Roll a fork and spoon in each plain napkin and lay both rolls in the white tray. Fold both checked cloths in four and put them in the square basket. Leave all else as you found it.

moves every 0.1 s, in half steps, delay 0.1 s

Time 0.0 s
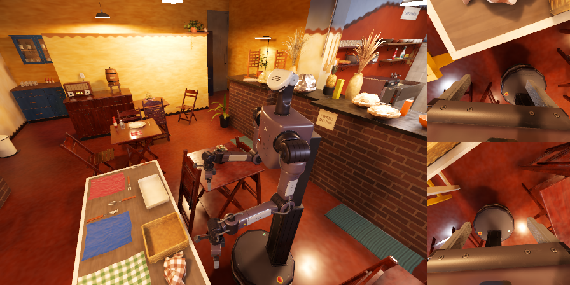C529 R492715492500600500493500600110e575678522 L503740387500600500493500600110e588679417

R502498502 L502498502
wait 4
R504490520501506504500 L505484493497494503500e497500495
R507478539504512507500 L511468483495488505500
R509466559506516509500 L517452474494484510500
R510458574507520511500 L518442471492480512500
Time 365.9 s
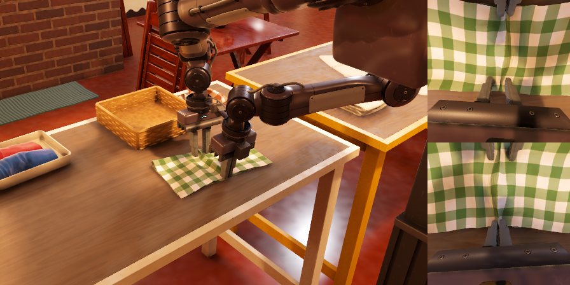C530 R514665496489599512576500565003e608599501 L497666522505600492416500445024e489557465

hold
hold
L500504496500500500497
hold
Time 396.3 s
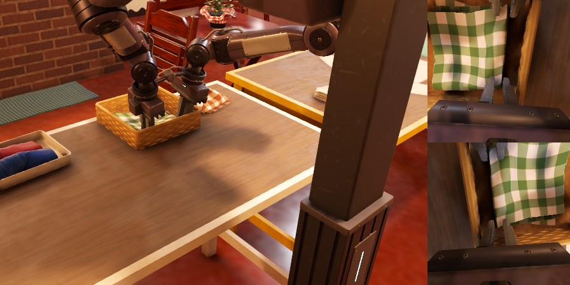C530 R482660562480598501434486573016e570579524 L459661541501598519566514427016e450553464

R504476496 L506478494
R506472496 L504472494
R504468496500500500503 L502468494500500502504
R506464498 L500462494
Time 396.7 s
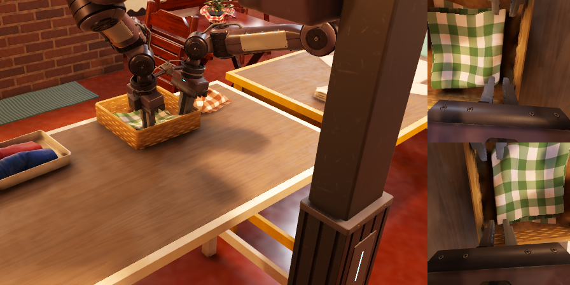C530 R483656561484599498433491574016e569579522 L460657540505599516567509426016e448551463

R508462500500500502508 L500460494502500502508
R510458502502500502500 L498458492
R512454502504500502504 L498454488502500502512
R512452500504500504500 L498452488504500502500
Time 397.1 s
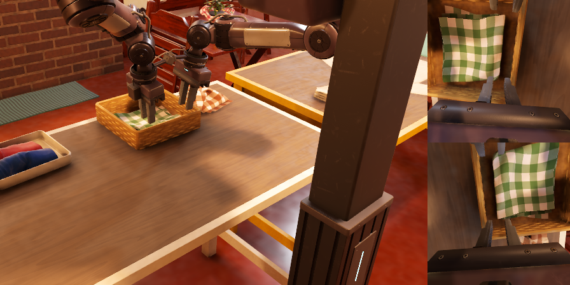C530 R485648561483598498433490574024e571579519 L460648539503599517567511426024e444548460

R512454500 L498454488504500502500
R510464500502500502500 L498464488502500502500
R508476500 L500474494502500502500
R504488500
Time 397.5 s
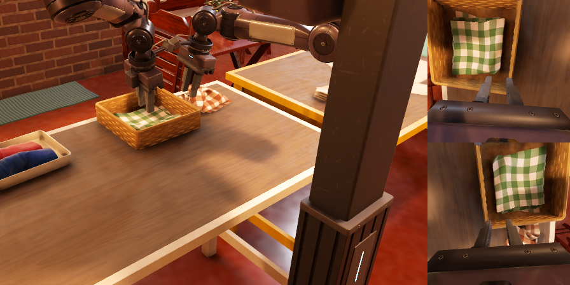C530 R487638561480598500434486574028e573580515 L459639536501598519566514427028e440545454

R502494500502500500503 L502496498500500500503
hold
R502498500500500500500
R502500498
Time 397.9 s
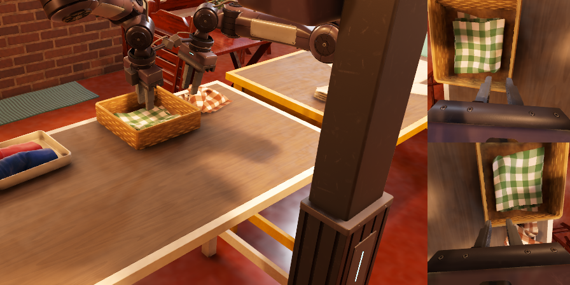C530 R487636562480598501434486573028e573580514 L459637536501598520567514427028e439545454

hold
hold
hold
R512498512498498498500 L496494490
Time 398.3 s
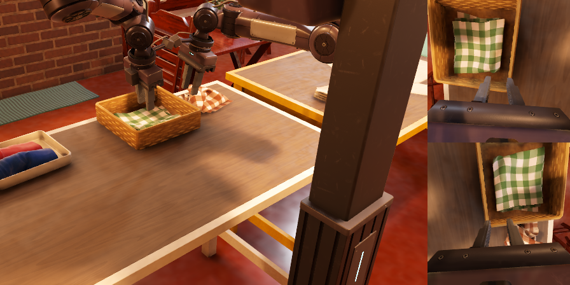C530 R487637562480598501434486573031e573580514 L459637536501598520566514427031e439545454

R525496527496496498500 L491488478502500500500
R535494541496494496500 L485484467506500500500e481484461
R542494549494494494500 L483480459506500500503
R546494554494494494500 L481478457506502500500
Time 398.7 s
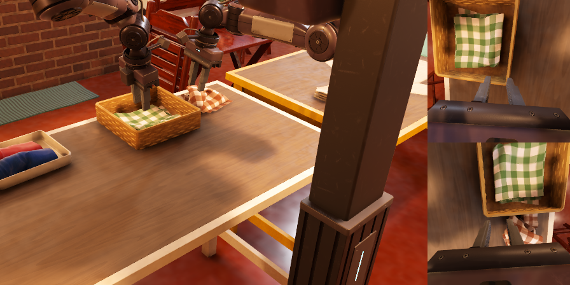C530 R493636569483599498431490572031e571580514 L456635531501598522566516427031e437543448

R548496556494494494503 L481480457506502500500
R548496556494494494500 L481480457506500500500
R546496558494494494500 L481480457506500498500
R544502558496492494500 L479482457508502498500
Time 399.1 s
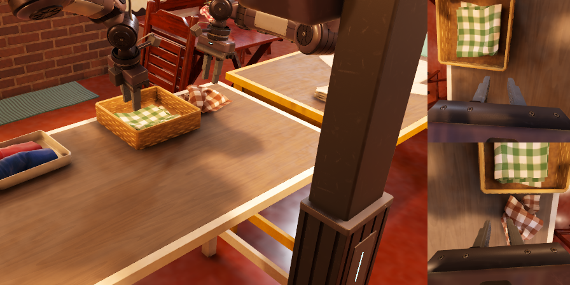C530 R503635581488599492427497569032e565578518 L452630521501596527566519427034e433539436

R540510557498492496500 L477486459508502498500
R536518557498494498500e504492548 L477488459508502498500
R534526557500492500500 L477488459508502496500
R534530557502492500500 L477490459508502494500
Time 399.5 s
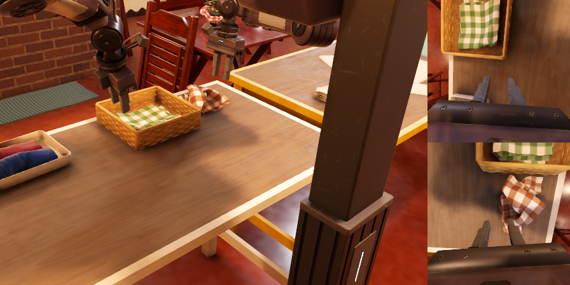C530 R510638592491599489424500565034e564576527 L447628514503595532565522428034e432535422

R532530559502492500500 L475490459508502496500
R532530557500492500500 L477490459508502496500
R530530555500492500500 L479490461508502496500
R525524543 L481492469508502496500
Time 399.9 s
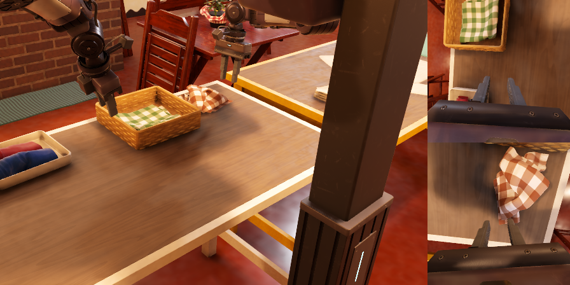C530 R517645605492599488420500560034e567572540 L441626505506593537565525428034e433529410

R519514529502496500500 L489494480
R510506512 L496498488
R504500504 L500498496502500500500
hold
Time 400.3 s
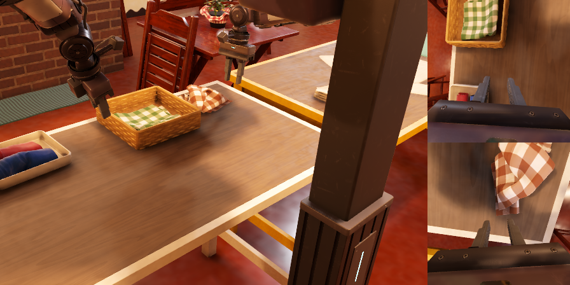C530 R521649612492599489418500557034e569569547 L438625500508591541565526429034e434526405

hold
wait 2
R502498496
hold
hold
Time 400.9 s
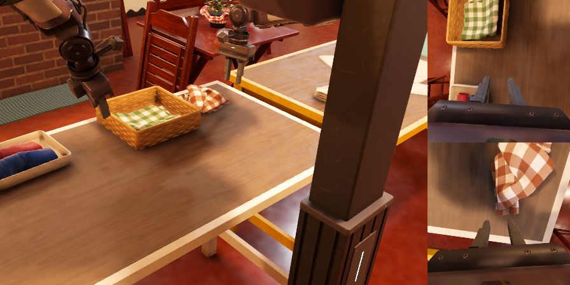C530 R521649612492599489418500557034e569569547 L438625500509591541565526429034e434526404

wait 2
R502496498e496508500 Le496502506
Re494518498 Le496508502
Re494526496 L502496498e498516498
Re492532496 Le498522496
